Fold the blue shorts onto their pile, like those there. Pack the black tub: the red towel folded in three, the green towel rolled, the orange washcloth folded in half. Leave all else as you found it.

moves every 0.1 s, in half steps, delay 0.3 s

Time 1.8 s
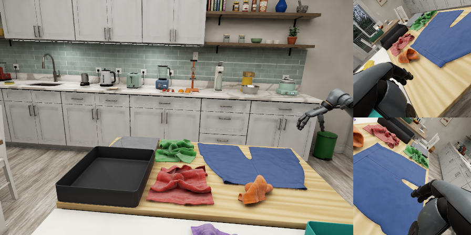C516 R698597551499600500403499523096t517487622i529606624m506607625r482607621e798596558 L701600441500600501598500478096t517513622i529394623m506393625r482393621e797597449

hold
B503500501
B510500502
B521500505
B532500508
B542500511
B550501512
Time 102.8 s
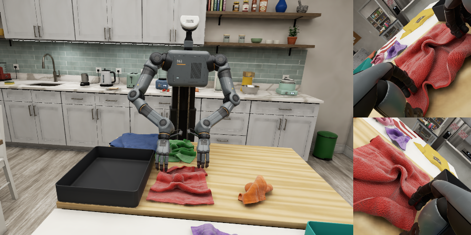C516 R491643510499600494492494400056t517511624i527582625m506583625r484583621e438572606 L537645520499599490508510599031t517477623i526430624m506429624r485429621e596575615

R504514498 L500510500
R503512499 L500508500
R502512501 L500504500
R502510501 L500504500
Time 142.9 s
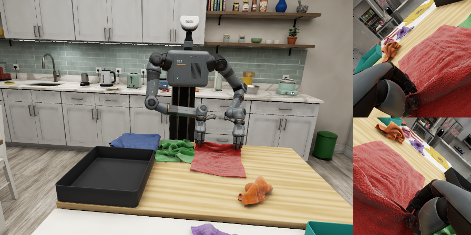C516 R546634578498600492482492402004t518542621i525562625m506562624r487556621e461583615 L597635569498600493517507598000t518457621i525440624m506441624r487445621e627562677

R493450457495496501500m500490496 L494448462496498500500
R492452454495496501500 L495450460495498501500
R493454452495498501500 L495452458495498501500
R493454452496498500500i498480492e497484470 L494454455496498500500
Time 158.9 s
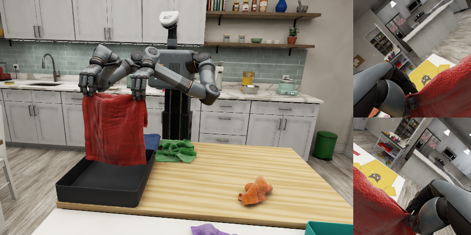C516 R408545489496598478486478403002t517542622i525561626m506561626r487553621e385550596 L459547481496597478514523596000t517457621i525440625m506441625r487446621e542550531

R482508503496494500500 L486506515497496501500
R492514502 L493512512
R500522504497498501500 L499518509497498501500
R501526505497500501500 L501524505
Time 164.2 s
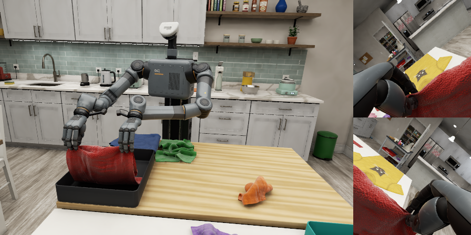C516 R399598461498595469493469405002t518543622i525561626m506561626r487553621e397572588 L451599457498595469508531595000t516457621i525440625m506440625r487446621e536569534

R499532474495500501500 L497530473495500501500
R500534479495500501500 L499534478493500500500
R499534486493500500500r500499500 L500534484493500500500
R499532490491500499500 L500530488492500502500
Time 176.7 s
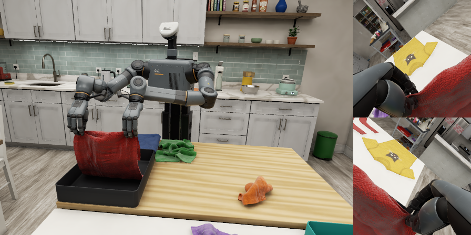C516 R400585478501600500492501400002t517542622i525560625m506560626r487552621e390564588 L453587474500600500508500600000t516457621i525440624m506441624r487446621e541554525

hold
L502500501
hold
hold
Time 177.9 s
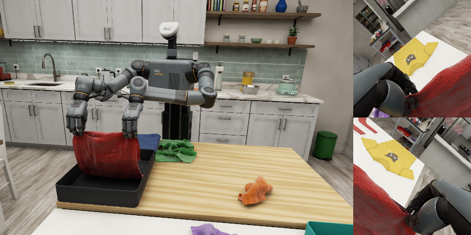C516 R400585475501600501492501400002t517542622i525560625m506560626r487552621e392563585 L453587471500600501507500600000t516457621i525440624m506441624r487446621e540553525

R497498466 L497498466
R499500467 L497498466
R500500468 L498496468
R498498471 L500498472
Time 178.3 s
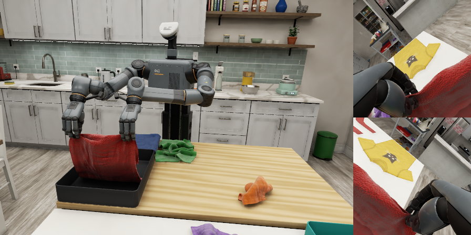C516 R399585467500600500492500400002t517542622i525560625m506560626r487552621e395559578 L452587463500600500508500600000t516457621i525440624m506441625r487446621e537551524

R498498480 L500498479
R498498487 L499498486
R500498493
hold
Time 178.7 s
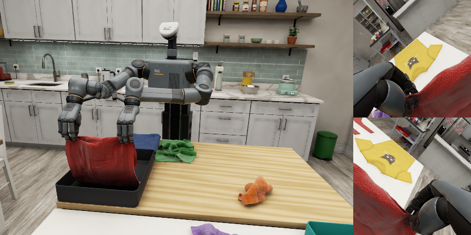C516 R399585461500600501492501400002t517542622i525560625m506560626r487552621e399555573 L452587457500600500508500600000t516457621i525440624m506441624r487446621e534549524

hold
hold
hold
hold
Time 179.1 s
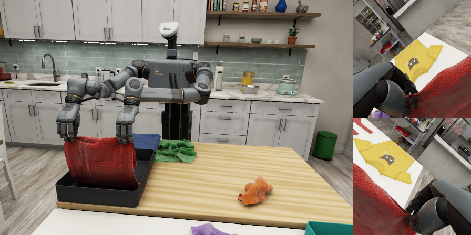C516 R399584460500600500492500400002t517542622i525560625m506560626r487552621e400554572 L451586456500600500508500600000t516457621i525440624m506441624r487446621e533549524

hold
R499508497497500501500 L500506496498500499500
R501516491495500501500 L499516490496500500500
R501524487491500499500 L499524486490500501500e502504501
R497528485488500500500 L500530484488500500500
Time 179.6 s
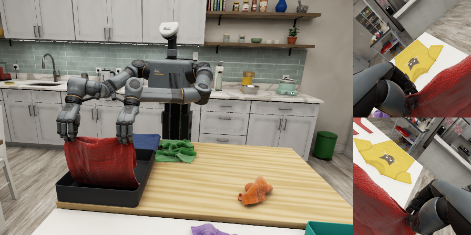C516 R399585460500600500492500400002t517542622i525560625m506560626r487552621e400555572 L451586456500600500508500600000t516457621i525440624m506441624r487446621e533549524

R497532485487500502500 L501530482488500500500
R499532486487500502500 L499532486487502502500
R499530486486500501500 L499530486485502503500
R500532488486500501500 L498532487486500501500
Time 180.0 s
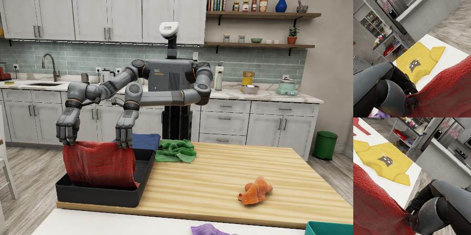C516 R399590456499600493492493401002t517542622i525560626m506560626r487552621e401558573 L451592452500600493508507599000t516457621i525440624m506441625r487446621e533551525

R499534490484500500500 L498532487486500501500
R499534490483500502500 L499534490485500503500
R499536490483500502500 L499534490483500502500
R501534491483500502500 L501534491483500502500
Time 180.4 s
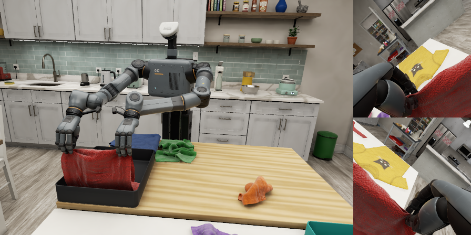C516 R399597453498599483492483402002t517542622i525561626m506560626r487552621e403562575 L451599449499599483508517598000t516457621i525440625m506441625r487446621e533554526

R501534494483500502500 L501534491483500502500
R499534497483500502500 L499536497483500502500
R499532502486500501500 L499532502486500501500
R499530506490500501500 L501528505490500501500
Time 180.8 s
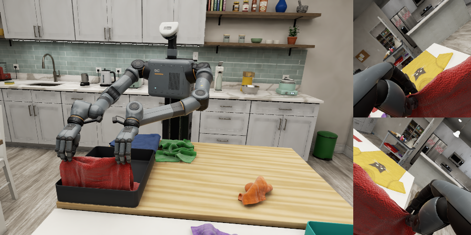C516 R398604450497596471493471405002t517543622i525561626m506561626r487552621e404568578 L451606446498596471507529595000t516457621i525440625m506440625r487446621e533559528

R501520505493500500500t504528486 L501520505493500500500
R501514505496500500500 L501514505
L501508503499500502500
Rm500486493 L500502500499500502500
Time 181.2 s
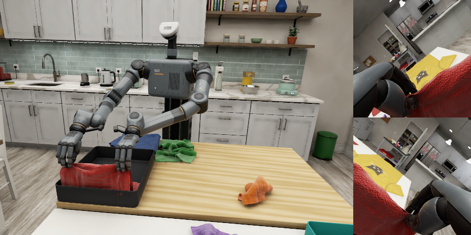C516 R398611450497593463493462408002t517543622i525561626m506561626r487552621e406572581 L451613446498593462507538592000t516456621i525440625m506440625r487446621e532563530

hold
Ri498476490
hold
hold
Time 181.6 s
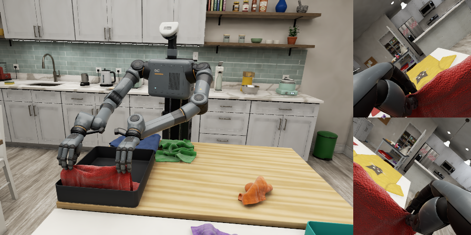C516 R398612451497592461493461408002t517543622i525561626m506561627r487552621e406573581 L451614446497592461507539592000t516456621i525440625m506440625r487446621e532563531

Rr500499500
hold
hold
R501508505497500501500 L500506507
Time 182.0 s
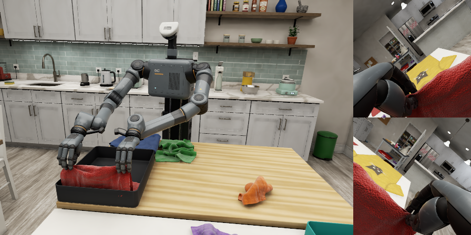C516 R398612451497592461493461408002t517543622i525561626m506561627r487552621e406573581 L451614446497592461507539592000t516456621i525440625m506440625r487446621e532563531

R503516511496500500500 L501514514497500501500e507504500
R503524518496500500500 L501522522496500500500
R504524525496500500500 L501522526496502500500
R503522530496500500500 L503524530496500500500
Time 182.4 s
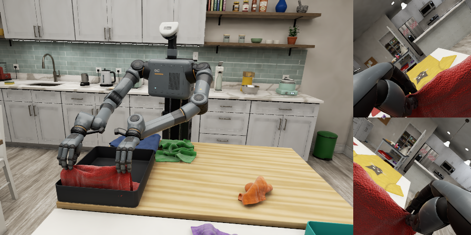C516 R398613451497592461493461408002t517543622i525561626m506561627r487551621e406573582 L451615447497592461507539592000t516456621i525440625m506440625r487446621e533563531

R502522532496500500500e493522535 L505522531496500500500
R502522532 L502522532496500500500
R502522532497500501500 L502522532497500501500
R502524532496500500500 L502524532497500501500
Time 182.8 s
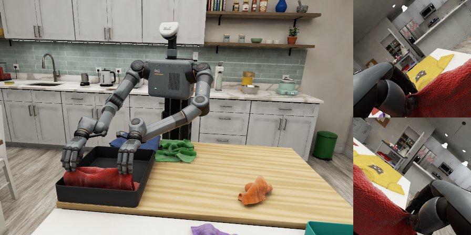C516 R399618457497590458492457410001t517544622i525561626m506561627r487551621e406580589 L451620453497591458507542590000t516456621i525440625m506440625r487446621e536567532

R502524532 L503524530497500501500
R503524530497500501500 L501524531497500501500
R502524529497500501500 L502524529497500501500
R503526530497498501500 L502526529
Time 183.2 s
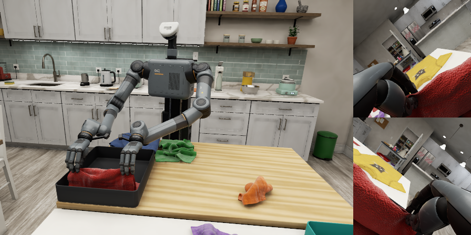C516 R399623463497589455492455411001t517544622i525561626m506561627r487551621e406585596 L452625459497590456507544589000t516456621i525440625m506440625r487446621e538570535

R502524529497498501500 L502524529497500501500
R502524529497500501500 L503524530
R503524530 L503524530497500501500e505508507
R505524531496500500500 L503524530497500501500
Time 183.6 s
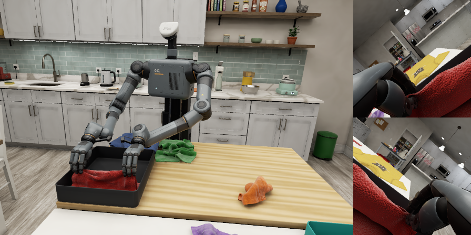C516 R400628469496588454493453412001t517544622i525562626m506561627r487551621e407589603 L452630466496589454507546589000t516456621i525440625m506440625r487446621e539574537

R503522530 L502524529
R503524530 L501526531498500499500
R502522529498500499500 L502522529496500500500
R501522526497500501500 L503520527
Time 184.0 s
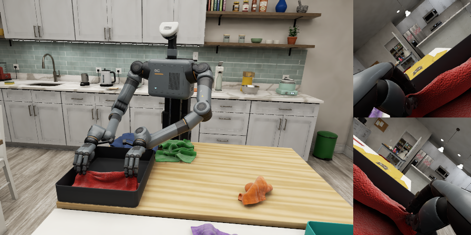C516 R400634476496587452493451413001t517544622i525562626m506561627r487551621e410593609 L453635472496588452507548588000t516456621i525440625m506440625r487446621e539576539

R502518524 L503518523
R503514518 L502514517
R502510513498500499500 L502510513
hold
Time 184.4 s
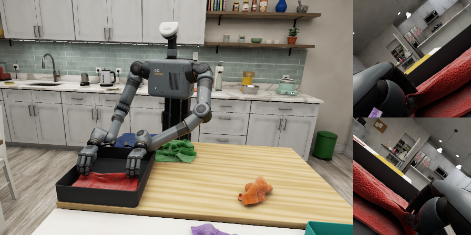C516 R401638481496587450493450414001t517544622i525562626m506561627r487551621e413595614 L453640478496587451507550587000t516456621i525440625m506440625r487446621e540579542

hold
L500500500
hold
R499500502i498476490 Lt504478490i499518493m500509496
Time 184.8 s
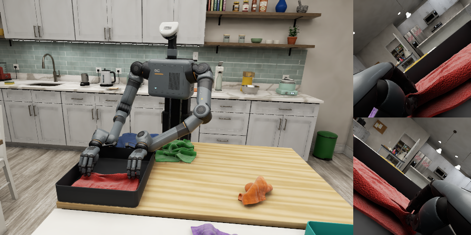C516 R401640484496586450493450414001t517544622i525562626m506561627r487551621e414596616 L453641480496587451507549587000t516456621i525440625m506440625r487446621e540580542

Rt503520491i498480493m500488495r500502500 L500500500498500499500t503484494i499514495m500508497
Rt501504498i499490496m500493496r500505500 Lt503486495i499513495m500507497
Rt500491501i500498498m500499497r499510500 L499498502t502492497i499510497m500505498r500499500
R499498502t499492502i500496499m500497498r499506500 L499498502499502502500t501502500i500505498m500502498r500496500
R501498503t500488501i500503499m500505499r499508500 L501498503t500513502i500497499m500497499r499492500
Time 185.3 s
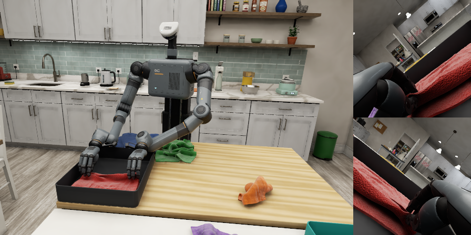C516 R401640484496586450493450414002t517543622i525562626m506561627r487553621e414596616 L453642480497587450507550586000t517456621i525439625m506440625r487446621e539580542

R500498504t500492500i500502499m500503500r500503500 L501498503t500510502i500500499m500500499r499494500
R500496504t500491500i501508500m500508501r499508500 L500496504t500515502i501493500m500494500r499491500
R499496506502498501500t500499500i500503501m500502501r500502500 L500496504t500506501i500497501m500497501r500496500
R500496507t500495500i501507500m500506500r499507500 L501496505t500508500i501493500m500492500r499492500
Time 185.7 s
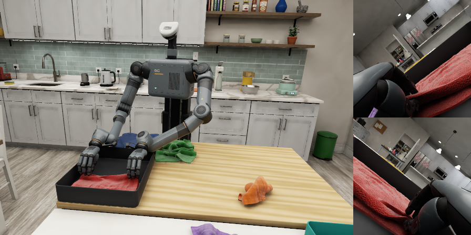C516 R401640484496586450493450414015t517530624i525561624m506562624r486562621e413596616 L453641480496586450507550586011t517466623i525439624m506438624r486440621e540580542

R502494508t500499500i500502500m500502500r500502500 L500494507t500501500i500498500m500498500r500498500
R503494515t500493500i501507500m500507500r499507500 L501494514t500506500i501494500m500494500r499494500
R501494526502500501500t500498500i500502500m500502500r500502500 L504494525t500502500i500498500m500498500r500498500e508500498
R503490543504500500500t500493500i501506500m500507500r499506500 L504490544503500499500t500507500i501493500m500493500r499493500
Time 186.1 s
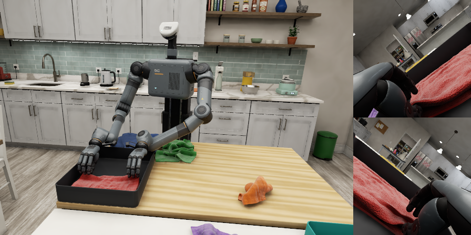C516 R401639486496587450494450414026t517526624i525568625m506568625r486568621e412596618 L453640482496586450507550586026t517474624i525433624m506432624r486432621e541580542

R505482554505500499500t500499500i500501500m500501500r500501500 L503482555507500500500t500501500i500499500m500499500r500499500
R503470546508500498500t500494500i501506500m500506500r499506500 L504472549510500499500t500506500i501494500m500494500r499494500
R502458529512500500500t500498500i500502500m500501500r500502500 L502460532513498498500t500502500i500499500m500499500r500499500
R500448516516500500500t500493500i501507500m500506500r499506500 L502450517515498497500t500507500i501493500m500493500r499493500
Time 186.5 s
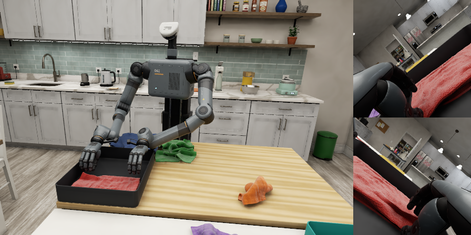C516 R402637494496588452494452412036t517521624i526573625m506573625r485573621e409596627 L454638490496587452507548587036t517479624i526427625m506427625r485427621e544580543

R501446510520500498500t500498500i500501500m500501500r500501500 L500446512520500498500t500502500i500499500m500499500r500499500e514484485
R501442510523500497500t500495500i500505500m500505500r500505500 L502444513522500499500t500505500i501495500m500495500r500495500e512482484
R502442513522500499500 L501444514520500498500e508484486
R501442514519500499500 L500444516520500498500e504488489
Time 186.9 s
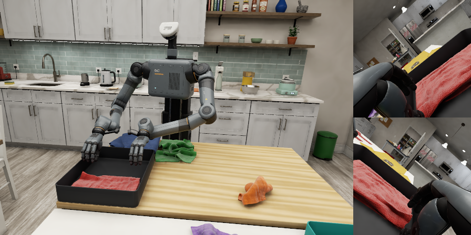C516 R402627499497593462493462408046t517516624i526578625m506577625r485578621e399590629 L454628495497592462508538592045t516484624i526423625m506422625r485422621e548579542

R501444514520500498500 L503444515520500498500e502488489
R501444514520500498500 L503446515520500498500i500499500r500499500e499488490
R501446514519500499500 L501448514517500498500e493490491
R501446514519500499500 L500448516517498498500e492490490
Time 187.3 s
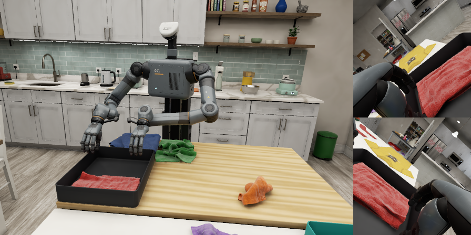C516 R402615503498597477492476403052t517513624i527581625m506581625r484581621e390583626 L455616499498597476508524597051t516487624i527420625m506419625r484419621e549576539

R501446514520500498500 L500448516520498498500
R501452514517500498500 L500452516518500497500
R502458513515500497500e481472477 L501458514514500499500
R502468508513500498500 L501468510512500500500
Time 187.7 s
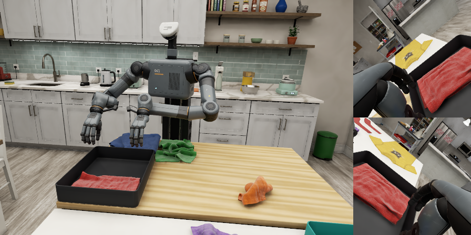C516 R403603507499600490492490401052t517513624i527581625m506581625r484581621e384577622 L455605503499599490508510599052t516487624i527419625m506419625r484419621e547574537

R501478505509500501500 L501478505508500498500
R501488503
L499496502502500501500
hold
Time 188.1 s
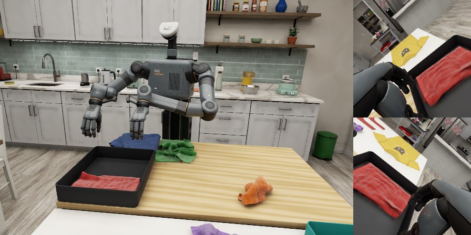C516 R403597509500600499492499400052t517513624i527581625m506581625r484581621e381573619 L455598505500600498508502600052t516487624i527419625m506419625r484419621e546573536

hold
hold
R500490500e500490500 L500492500e501488498
R500474500e500472500 L500476500e501472498
R500458500e500460500 L500458500e498460499
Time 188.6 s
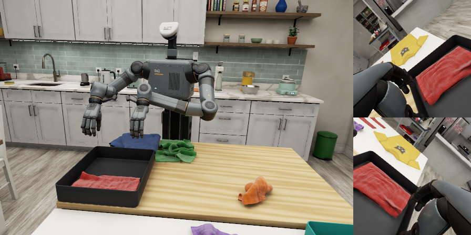C516 R403596509499600500492500400052t517513624i527581625m506581625r484581621e381572618 L455597505500600499508501600052t516487624i527419625m506419625r484419621e545573536

R502448501e499456497 L502448501e498456499
R502448501e499456497 L502448501e498456499
R500456500e500456500 L500454500e498456499
R498460499e500458500 L500460500e500456500
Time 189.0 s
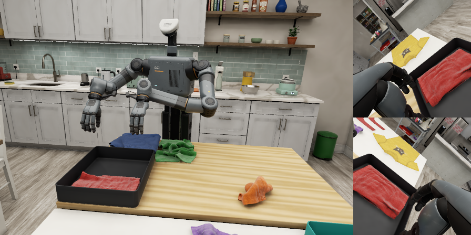C516 R403588509499600500492500400052t517513624i527581625m506581625r484581621e381565618 L455589505500600499508501600052t516487624i527419625m506419625r484419621e545565536

R499468502e501460503 L500468500e502460501
R499482502e502474504 L500482500e501474503
R500496500
hold
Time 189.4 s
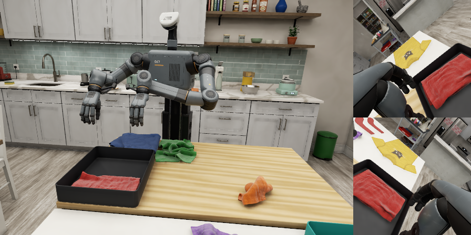C516 R403579509499600500492500400052t517513624i527581625m506581625r484581621e381556618 L455580505500600499508501600052t516487624i527419625m506419625r484419621e545556536

hold
hold
hold
B497500494
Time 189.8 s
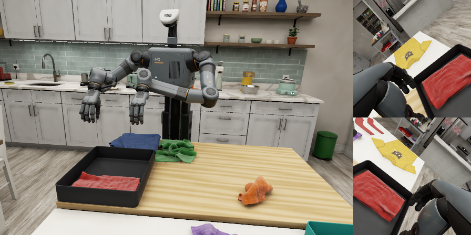C516 R403579509499600500492500400052t517513624i527581625m506581625r484581621e381555618 L455580505500600499508501600052t516487624i527419625m506419625r484419621e545555536

B491500482
R500498504 B483501466
L498498508 B475501450
B469502439
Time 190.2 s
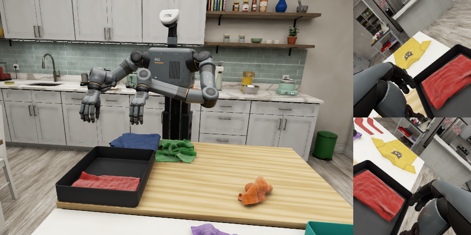C516 R401579511499600500491500400052t517513624i527581625m506581625r484581621e381555621 L454580507500600500510500600052t516487624i527419625m506419625r484419621e544555537

R498496511 B465502431
L500496504 B462503425
B461503424
B462503425
